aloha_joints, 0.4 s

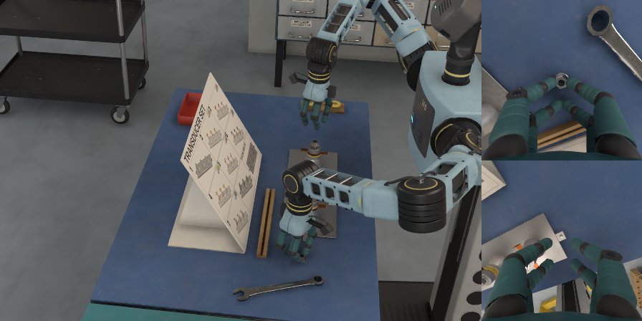R joints -39 128 45 130 -68 72 2, 365 -195 103, 0 0 -100, -51 -86 0, 26, tips 19 -21 132, 19 21 131, -19 21 131, -19 -21 131. L joints 113 61 -125 113 -85 73 100, 437 268 15, 0 0 -100, 61 79 0, 13, tips 18 14 131, 19 -15 131, -19 -6 128, -19 7 128. Torso joints 592. Base. Camera 565 1517 1164, 1 -82 -58, -100 -2 2
[1.979, 1.060, -2.183, 1.968, -1.488, 1.266, 1.750, 0.11, 0.018, 0.014, 0.131, 0.019, -0.015, 0.131, -0.019, -0.006, 0.128, -0.019, 0.007, 0.128, -0.678, 2.234, 0.778, 2.261, -1.181, 1.249, 0.039, 0.23, 0.019, -0.021, 0.132, 0.019, 0.021, 0.131, -0.019, 0.021, 0.131, -0.019, -0.021, 0.131, 0.592, 0.000, 0.000, 0.000]

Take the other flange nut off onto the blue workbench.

[1.980, 1.060, -2.183, 1.968, -1.487, 1.267, 1.750, 0.00, 0.018, 0.005, 0.128, 0.019, -0.003, 0.126, -0.019, -0.002, 0.127, -0.019, 0.004, 0.127, -0.680, 2.433, 0.790, 2.191, -1.076, 1.144, 1.170, 0.23, 0.019, -0.021, 0.131, 0.019, 0.021, 0.131, -0.019, 0.021, 0.131, -0.019, -0.021, 0.131, 0.591, 0.000, 0.000, 0.000]
